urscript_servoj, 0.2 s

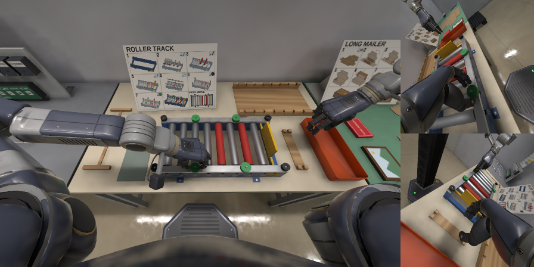R joints 75 85 -75 66 116 -112 -100, 396 -432 153, 0 0 -100, -18 98 0, 40, tips 14 19 124, 23 74 125, 6 74 126, -10 40 66, -21 39 60. L joints 43 95 -99 132 79 -43 12, 281 19 101, 0 0 -100, -18 98 0, 35, tips 15 -20 124, 24 -70 126, 6 -70 126, -10 -43 56, -22 -42 51. Torso joints 512. Base. Head 0 56. Camera 104 -1 561, 56 0 -83, 0 -100 0
servoj([1.3144, 1.4784, -1.3159, 1.1538, 2.0280, -1.9470, -1.7519]) # right
rq_move(148) # right
set_thumb([0.014, 0.019, 0.124]) # right
set_index([0.023, 0.074, 0.125]) # right
set_middle([0.006, 0.074, 0.126]) # right
set_ring([-0.010, 0.040, 0.066]) # right
set_little([-0.021, 0.039, 0.060]) # right
servoj([0.7580, 1.6514, -1.7356, 2.3005, 1.3874, -0.7571, 0.2106]) # left
rq_move(163) # left
set_thumb([0.015, -0.020, 0.124]) # left
set_index([0.024, -0.070, 0.126]) # left
set_middle([0.006, -0.070, 0.126]) # left
set_ring([-0.010, -0.043, 0.056]) # left
set_little([-0.022, -0.042, 0.051]) # left
set_torso([0.512])
set_base([0.000, 0.000, 0.0000])
set_head([0.0007, 0.9784])

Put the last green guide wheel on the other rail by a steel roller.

servoj([1.3149, 1.4793, -1.3150, 1.1555, 2.0288, -1.9473, -1.7503]) # right
set_ring([-0.010, 0.041, 0.066]) # right
servoj([0.8328, 1.7300, -1.5756, 2.2976, 1.6405, -0.8159, 0.0698]) # left
rq_move(106) # left
set_thumb([0.015, -0.011, 0.124]) # left
set_index([0.024, -0.083, 0.126]) # left
set_middle([0.006, -0.082, 0.126]) # left
set_ring([-0.010, -0.040, 0.060]) # left
set_little([-0.021, -0.040, 0.054]) # left
set_base([0.000, 0.000, 0.0001])
set_head([0.0021, 0.9781])
